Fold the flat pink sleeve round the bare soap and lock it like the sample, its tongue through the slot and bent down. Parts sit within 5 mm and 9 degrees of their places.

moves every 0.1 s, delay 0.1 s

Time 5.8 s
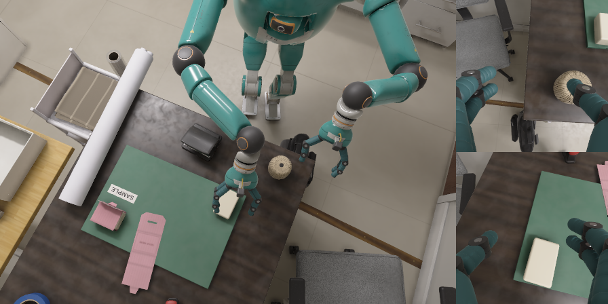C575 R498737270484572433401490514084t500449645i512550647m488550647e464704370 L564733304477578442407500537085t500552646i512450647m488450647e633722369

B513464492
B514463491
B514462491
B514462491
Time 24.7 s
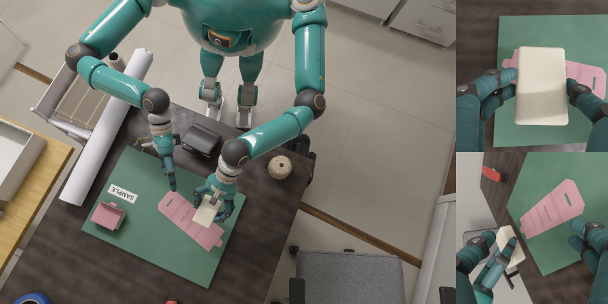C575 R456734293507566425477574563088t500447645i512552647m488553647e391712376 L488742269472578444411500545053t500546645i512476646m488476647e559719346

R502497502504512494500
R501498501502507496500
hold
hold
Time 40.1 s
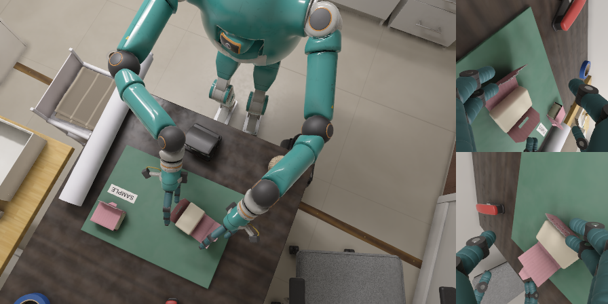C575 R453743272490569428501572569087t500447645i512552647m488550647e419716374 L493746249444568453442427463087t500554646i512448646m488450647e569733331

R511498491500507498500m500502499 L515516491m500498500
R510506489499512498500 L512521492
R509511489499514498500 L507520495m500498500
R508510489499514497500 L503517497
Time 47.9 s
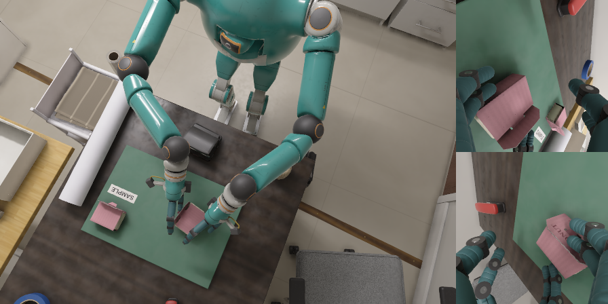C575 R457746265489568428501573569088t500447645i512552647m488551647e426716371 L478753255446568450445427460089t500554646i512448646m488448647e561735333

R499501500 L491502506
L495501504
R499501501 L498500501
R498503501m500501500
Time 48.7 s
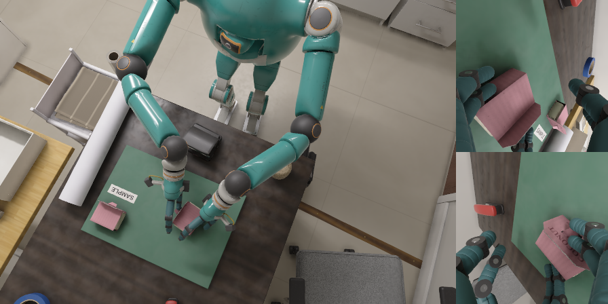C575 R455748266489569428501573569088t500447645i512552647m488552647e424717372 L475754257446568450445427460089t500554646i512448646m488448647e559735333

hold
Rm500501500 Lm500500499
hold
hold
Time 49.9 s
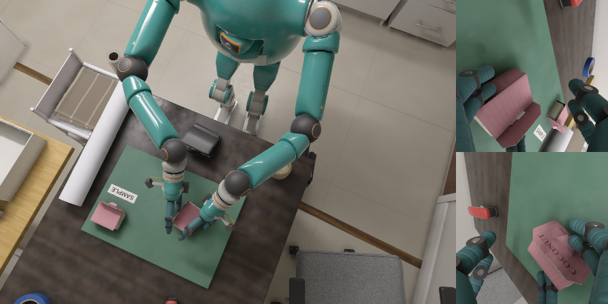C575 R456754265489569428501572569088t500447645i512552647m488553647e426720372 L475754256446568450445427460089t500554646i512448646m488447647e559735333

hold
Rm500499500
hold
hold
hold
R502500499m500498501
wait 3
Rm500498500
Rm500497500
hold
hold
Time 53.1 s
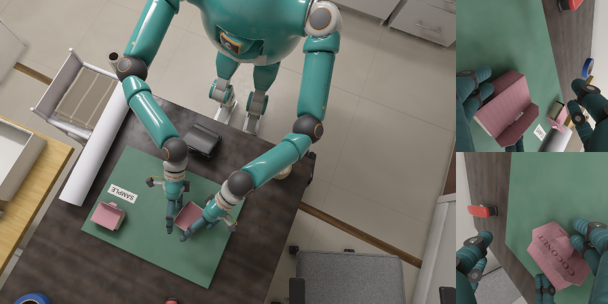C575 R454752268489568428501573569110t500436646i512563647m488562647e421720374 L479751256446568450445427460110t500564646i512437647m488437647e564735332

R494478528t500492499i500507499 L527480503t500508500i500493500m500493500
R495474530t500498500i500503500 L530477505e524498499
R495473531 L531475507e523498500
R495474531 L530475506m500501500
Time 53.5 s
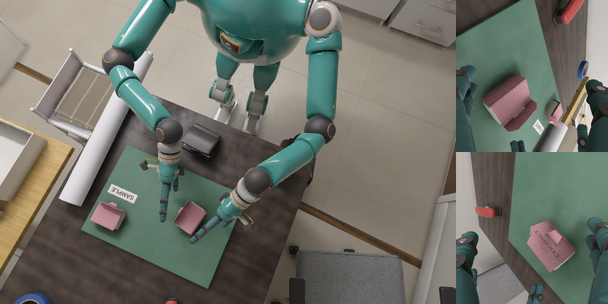C575 R452742280489568428501573569126t500424645i512574646m488574646e411716379 L491742257446568450445427460126t500575646i512426647m488425647e573734332

R496478526 L525479505
R498484519 L518485504
R499490510 L510492502
hold
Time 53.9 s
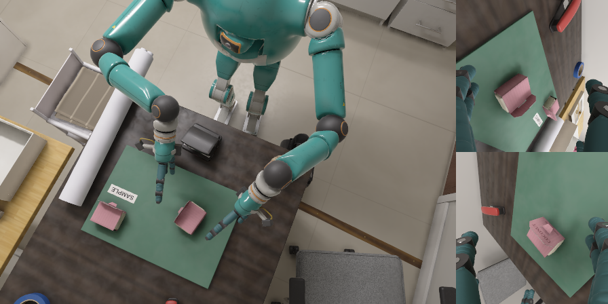C575 R451734290489568428502573569126t500424646i512574647m488574646e406713383 L500734260446568450445427460126t500575646i512426647m488426647e580732332

R500500500
hold
R500500500500499500500
hold
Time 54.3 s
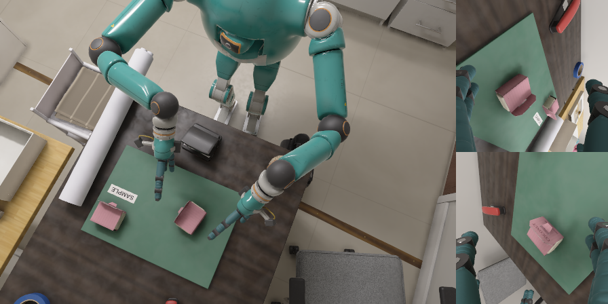C575 R450733291490569428501573569126t500424646i512574647m488574646e405713383 L501734259446568450445427460126t500575646i512426647m488426646e580732332

R500501500
hold
hold
hold
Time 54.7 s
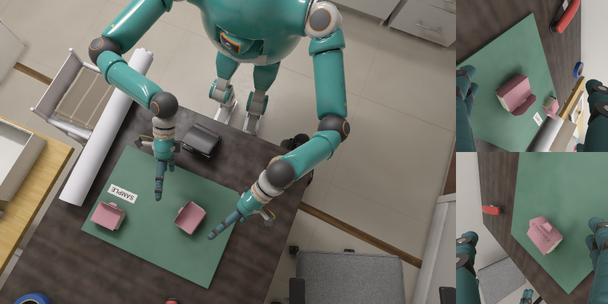C575 R450733291490569428501573569126t500424646i512574647m488574646e405713383 L501734259446568450445427460126t500575646i512426647m488426646e580732332

hold
hold
hold
hold
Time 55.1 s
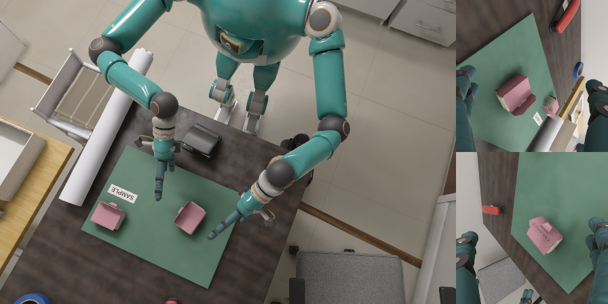C575 R450733291490569428501573569126t500424646i512574647m488574646e405713383 L501734259446568450445427460126t500575646i512426647m488426646e580732332

hold
hold
hold
hold
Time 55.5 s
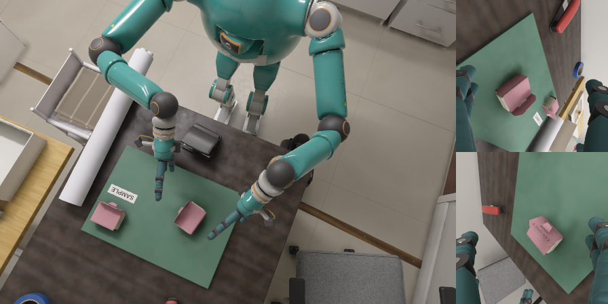C575 R450733291490569428501573569126t500424646i512574647m488574646e405713383 L501734259446568450445427460126t500575646i512426647m488426646e580732332

done
